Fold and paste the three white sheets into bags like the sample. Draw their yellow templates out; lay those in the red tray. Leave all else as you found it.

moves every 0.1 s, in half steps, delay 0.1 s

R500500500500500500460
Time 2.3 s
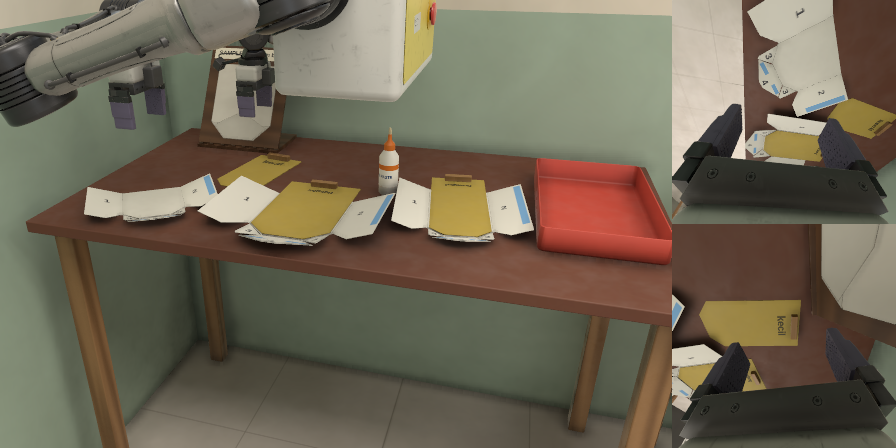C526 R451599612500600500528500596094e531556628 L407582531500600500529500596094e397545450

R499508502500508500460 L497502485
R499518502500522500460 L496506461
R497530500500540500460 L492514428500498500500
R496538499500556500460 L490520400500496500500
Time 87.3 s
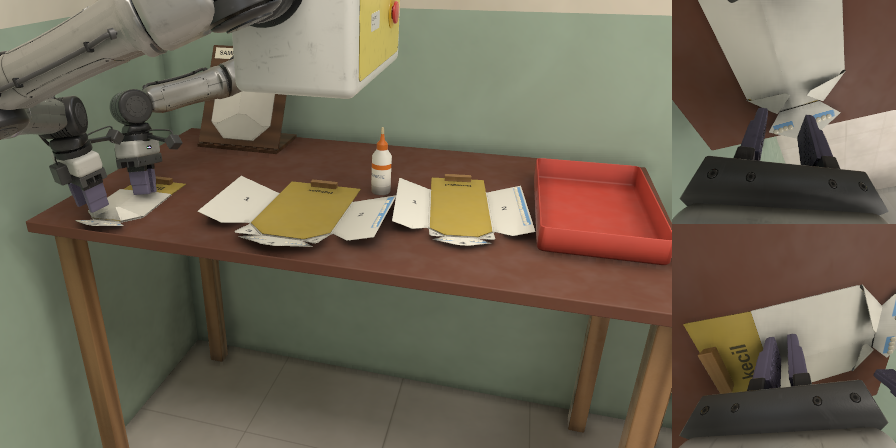C526 R396629552510597476476479405012e459571609 L379623522509599508579498439040e384551441

L507502433485446511500
L505502444491466505500
L506504461496486502500
L504502480
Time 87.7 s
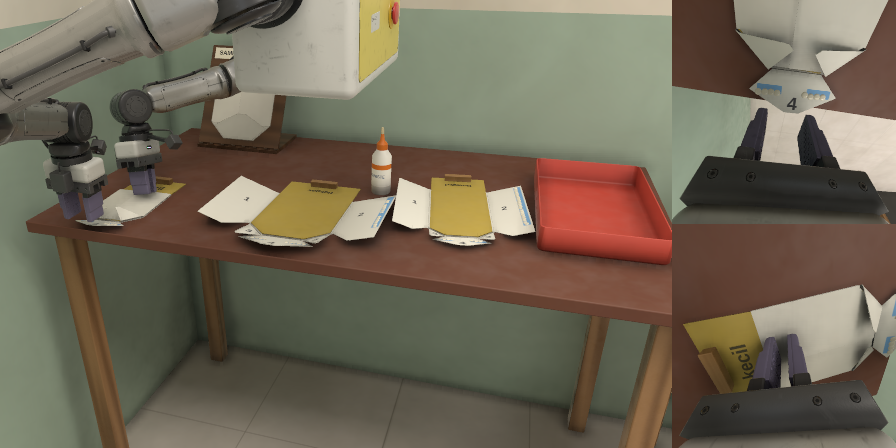C526 R396629552510597476476479405012e459571609 L380623510500600501596500471040e383550432

hold
hold
hold
hold
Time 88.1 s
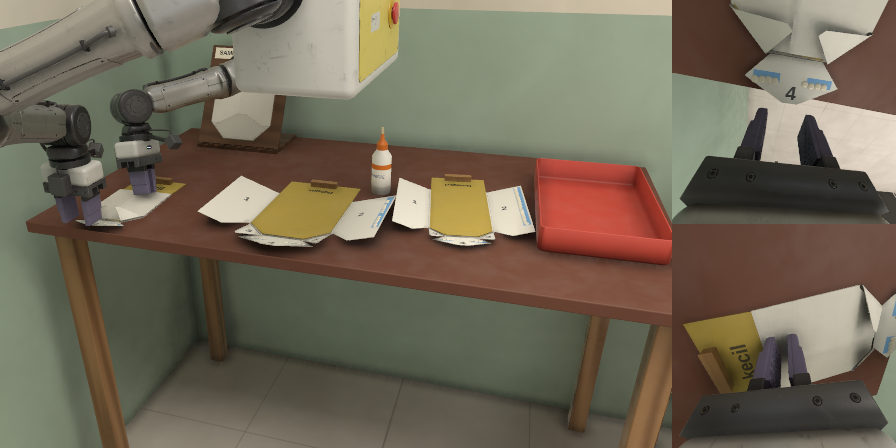C526 R396629553510597476476479405012e459571609 L380623506500600500596500474040e383550429

hold
hold
hold
hold
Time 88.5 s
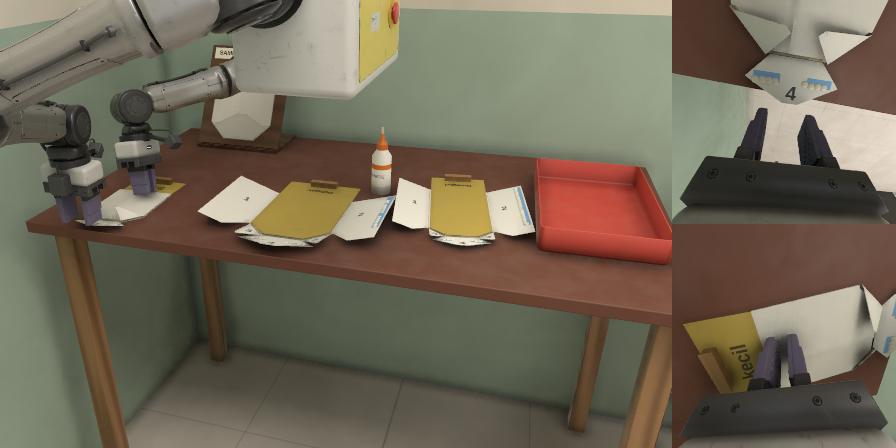C526 R396629553510597476476479405012e459571609 L380623506500600500596500473040e383550429

hold
L507516495500496500500
L512532495500494500500
L511538496
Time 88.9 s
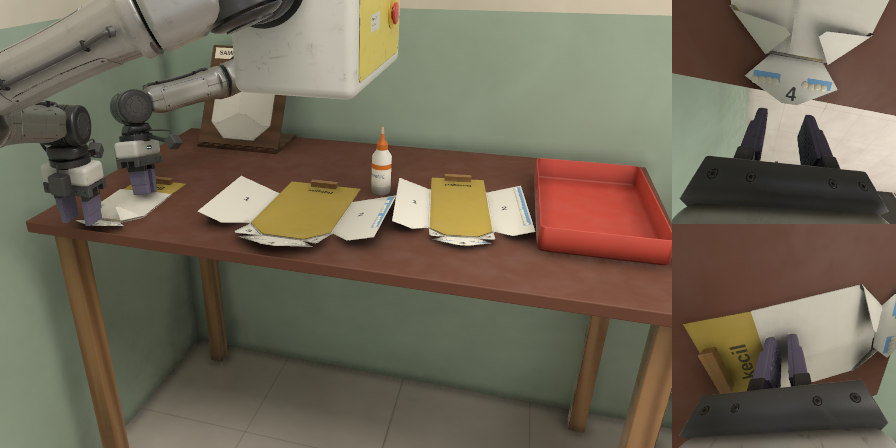C526 R396629553510597476476479405012e459571609 L380623507500600500596500474040e384551429

L506532499501498498500
L503520505
L504506511
L506484518
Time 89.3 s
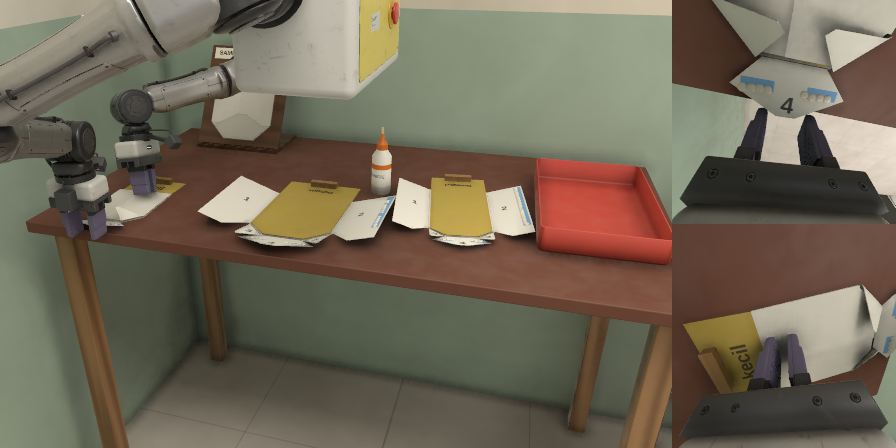C526 R396629553510597476476479405012e459571609 L382630506501600500597500476040e385554430

L508466522
L510462535500500500500
L513470544e492484538
L516484550
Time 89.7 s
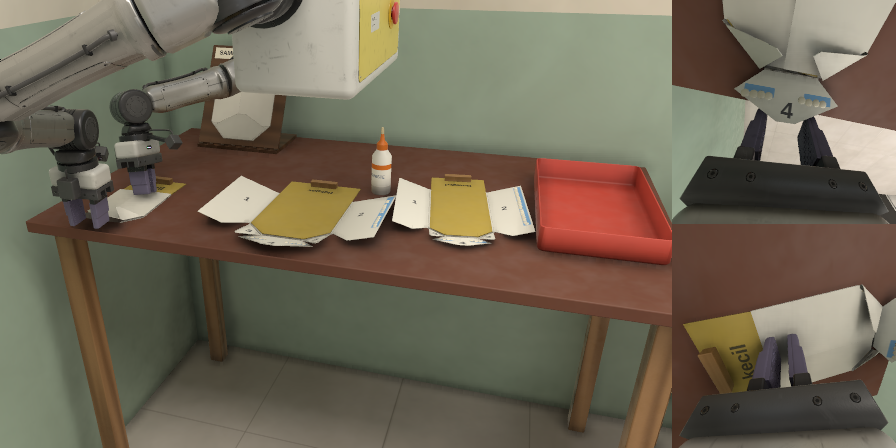C526 R396629553510597476476479405013e459571609 L382626509500600500597500477040e384553433

L515492551
L514500548
L513506544
L510528537
